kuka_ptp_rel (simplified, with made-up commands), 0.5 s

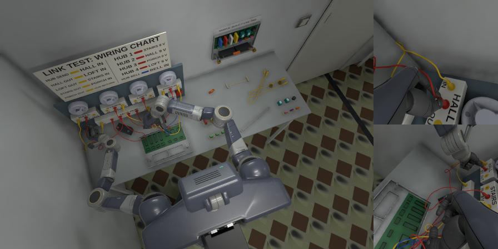R joints -4 83 -81 51 93 -70 -33, 534 121 218, -1 -17 -98, 9 98 -17, 13, tips 17 27 106, 18 67 108, 6 43 74, -10 40 66, -22 39 60. L joints 57 69 -103 67 -6 -47 -130, 686 487 212, 98 14 10, 3 -71 71, 0, tips 15 -38 125, 16 -55 126, 6 -45 63, -10 -43 56, -22 -42 51. Torso joints 691. Base. Camera 17 76 1474, 34 -10 -93, -34 -94 -3

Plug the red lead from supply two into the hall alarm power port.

R: PTP_REL {A1 -0.19, A2 -0.05, A3 0.06, A4 -0.56, A5 0.11, A6 -0.04, A7 -0.39}
R: GRIP(13.2)
L: PTP_REL {A1 -2.51, A2 0.29, A3 0.72, A4 -3.12, A5 0.94, A6 0.90, A7 -0.20}
L: GRIP(0.6)
SET_base({forward -0.3, left 0.0, turn_left 0.05})
